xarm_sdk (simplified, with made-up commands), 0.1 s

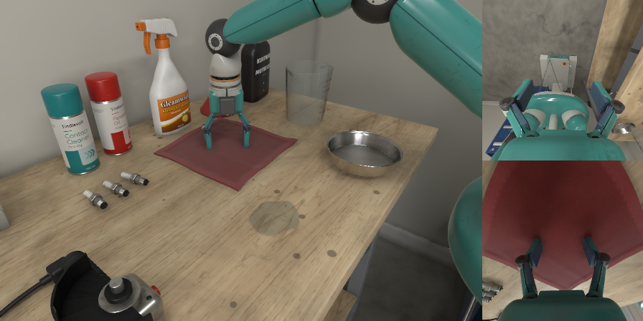R 165 -733 12, 0 0 -100, -71 70 0, 72. L 504 -44 203, 0 0 -100, 0 -100 0, 96. Camera 653 -290 370, -66 -54 -53, -63 78 -1
right.set_servo_cartesian([164.5, -732.9, 12.0, -180.0, -0.3, -134.4])
right.set_gripper_position(640)
left.set_servo_cartesian([504.3, -43.9, 202.7, 180.0, 0.0, 0.0])
left.set_gripper_position(850)

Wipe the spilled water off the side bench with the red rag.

right.set_servo_cartesian([164.9, -732.9, 10.9, -180.0, -0.2, -134.4])
right.set_gripper_position(553)
left.set_servo_cartesian([504.4, -44.2, 202.7, 180.0, 0.0, 0.0])
